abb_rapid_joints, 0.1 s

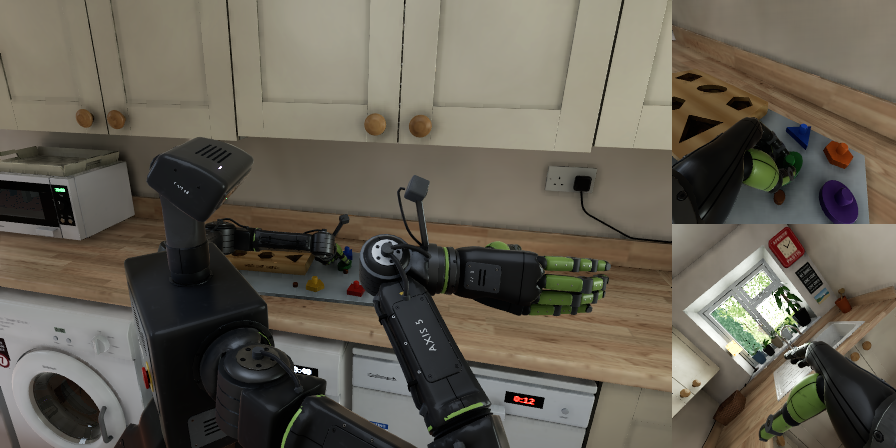R joints 82 70 -31 142 29 -115 135, 403 -376 420, 99 1 -14, 3 -99 14, 96, tips 15 -12 123, 21 106 124, 4 106 125, -13 107 122, -28 104 102. L joints 67 60 -74 96 22 -85 150, 597 447 44, 71 6 -70, 7 -100 0, 4, tips 15 -33 124, 16 -61 125, 6 -43 73, -10 -40 66, -21 -39 59. Torso joints 405. Base. Camera -110 -678 665, 48 80 -35, 86 -52 0
T_ROB_R: MoveAbsJ [81.7,70.4,-30.7,141.6,28.5,-114.9,134.6], vmax, fine, tool0;
T_ROB_R: g_MoveTo 96.0;
T_ROB_R: Set_thumb [14.9,-12.0,123.1];
T_ROB_R: Set_index [21.1,105.6,124.2];
T_ROB_R: Set_middle [3.9,106.2,125.3];
T_ROB_R: Set_ring [-12.6,106.7,121.6];
T_ROB_R: Set_little [-28.1,104.4,102.2];
T_ROB_L: MoveAbsJ [66.5,59.8,-73.6,96.4,21.7,-85.2,149.5], vmax, fine, tool0;
T_ROB_L: g_MoveTo 4.3;
T_ROB_L: Set_thumb [14.9,-33.0,124.4];
T_ROB_L: Set_index [15.6,-61.2,125.4];
T_ROB_L: Set_middle [5.9,-43.4,73.4];
T_ROB_L: Set_ring [-9.6,-40.1,65.6];
T_ROB_L: Set_little [-21.4,-39.3,59.4];
Set_torso [405.4];
Set_base [0.0,0.0,0.0];

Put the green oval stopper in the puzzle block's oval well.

T_ROB_R: MoveAbsJ [81.8,70.4,-30.7,141.5,28.5,-114.9,134.5], vmax, fine, tool0;
T_ROB_L: MoveAbsJ [67.4,60.1,-74.3,96.6,22.2,-85.2,149.5], vmax, fine, tool0;
T_ROB_L: g_MoveTo 0.0;
T_ROB_L: Set_thumb [15.8,-42.9,121.8];
T_ROB_L: Set_index [17.2,-52.1,123.0];
T_ROB_L: Set_middle [6.8,-43.3,70.9];
T_ROB_L: Set_ring [-9.6,-40.1,62.7];
T_ROB_L: Set_little [-20.3,-39.2,57.0];
